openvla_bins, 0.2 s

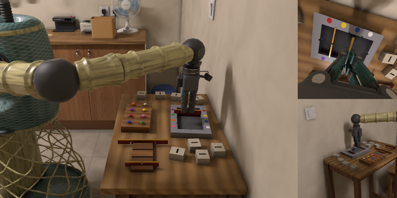R 153 35 1035, -1 89 45, -7 44 -89, 3. Camera 571, 0 -89 -45

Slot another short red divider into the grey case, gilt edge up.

135 133 140 128 128 128 0
